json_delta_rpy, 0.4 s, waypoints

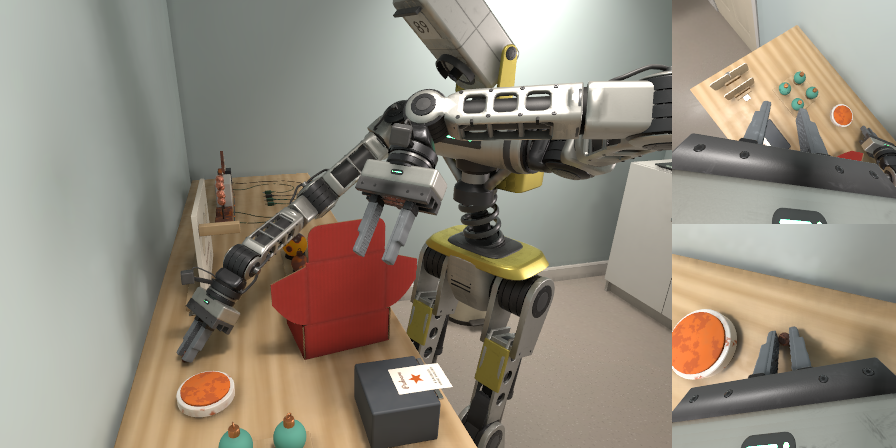R 693 -168 21, 68 5 -73, 8 -100 1, 16. L 531 203 331, 62 17 -77, 26 -97 0, 36. Base. Camera 909 612 585, -56 -74 -36, -79 61 -1

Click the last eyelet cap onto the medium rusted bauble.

{"right": {"position": {"x": -66.8, "y": 18.8, "z": 122.6}, "rotation": {"roll": 0.1, "pitch": -0.2, "yaw": 18.3}, "grip": 0.00}, "left": {"position": {"x": -0.2, "y": -0.1, "z": 0.1}}}
